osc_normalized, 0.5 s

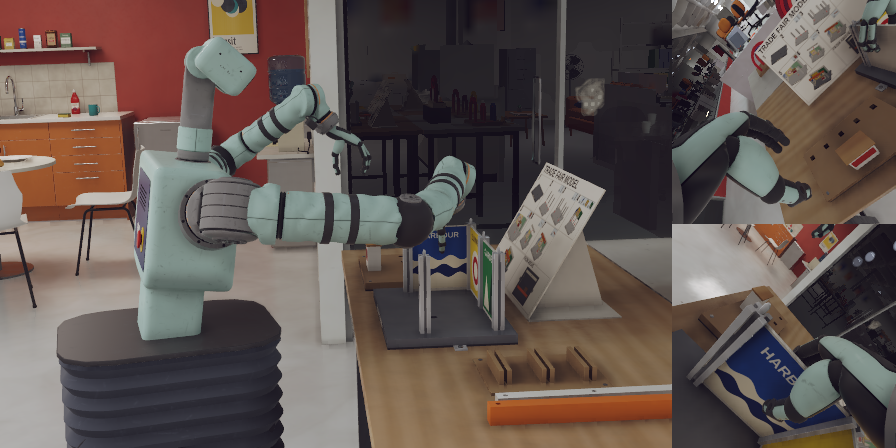R 580 50 984, 3 10 -99, 23 97 10, 31, tips 10 18 104, 18 61 105, 3 62 106. L 482 364 1117, 1 0 -100, -98 20 -1, 50, tips 11 -9 104, 17 -71 106, 3 -71 105. Base. Camera -163 -1654 1413, 28 94 -20, 96 -29 -3

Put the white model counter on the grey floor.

[-0.040, -0.178, 0.554, -0.006, 0.004, -0.088, 0.25, 0.000, 0.000, 0.000, 0.000, 0.000, 0.000, 0.000, 0.000, 0.000, 0.130, -0.290, -0.553, -0.002, 0.009, -0.068, -0.59, 0.000, 0.012, 0.000, 0.000, -0.012, 0.000, 0.000, -0.012, 0.000, 0.000, 0.000, 0.000]
